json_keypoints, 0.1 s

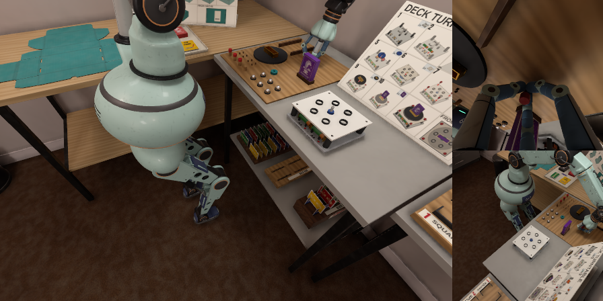R 541 -11 832, -25 3 -97, 28 -95 -11, 4, tips 0 -11 144, 7 2 142, -10 5 144. Base. Camera -155 -623 1278, 30 57 -77, 89 -45 2
{"arm": {"points": [571.6, -14.8, 947.9, 537.7, 0.5, 833.2, 544.2, -21.9, 830.7], "thumb": [0.0, -11.2, 143.8], "index": [6.8, 2.0, 142.1], "middle": [-9.6, 5.3, 143.9]}, "base": [0.0, 0.0, 0.000]}

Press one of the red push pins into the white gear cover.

{"arm": {"points": [571.6, -14.8, 947.9, 537.4, 1.5, 833.3, 544.5, -22.9, 830.6], "thumb": [0.0, -12.7, 143.8], "index": [7.8, 3.0, 142.0], "middle": [-10.5, 5.3, 143.9]}, "base": [-0.2, 0.0, 0.000]}
